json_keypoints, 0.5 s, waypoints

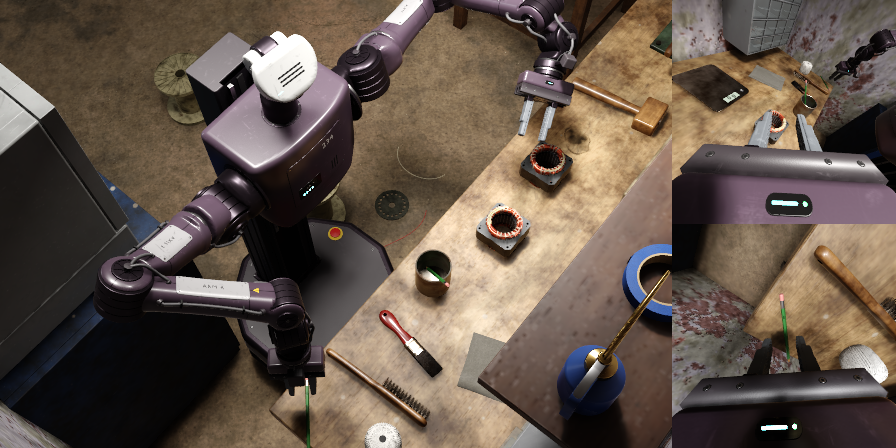R 376 -348 73, 18 -19 -97, 73 68 0, 34. L 433 354 253, 34 -84 -42, -83 -48 28, 34. Camera 855 -576 1698, -37 30 -88, 75 66 -9
{"right": {"points": [354.2, -324.7, 188.5, 356.1, -366.1, 72.7, 395.5, -329.2, 72.7]}, "left": {"points": [391.7, 454.3, 304.3, 409.9, 340.5, 261.0, 455.1, 366.6, 245.7]}}

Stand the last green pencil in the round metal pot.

{"right": {"points": [359.8, -327.9, 133.0, 364.8, -366.6, 17.2, 398.1, -334.8, 17.2]}, "left": {"points": [392.0, 454.3, 304.1, 410.2, 340.5, 260.9, 455.5, 366.6, 245.5]}}
